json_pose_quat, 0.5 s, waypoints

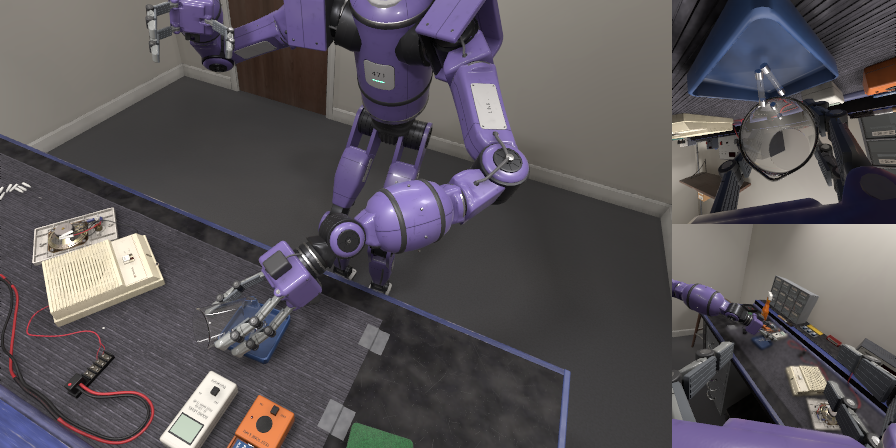R 487 -258 340, 76 59 -26, 64 -75 16, 128. L 848 47 71, 79 -47 -40, 50 86 -4, 67. Camera 1107 347 681, -65 -28 -70, -44 90 5
{"right": {"position": [0.487, -0.258, 0.340], "rotation": [0.148, -0.726, -0.320, -0.590], "gripper": 0.128}, "left": {"position": [0.848, 0.047, 0.071], "rotation": [0.527, 0.207, 0.809, -0.158], "gripper": 0.067}}

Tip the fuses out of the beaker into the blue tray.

{"left": {"position": [0.843, 0.049, 0.074], "rotation": [0.576, 0.197, 0.775, -0.171], "gripper": 0.054}}
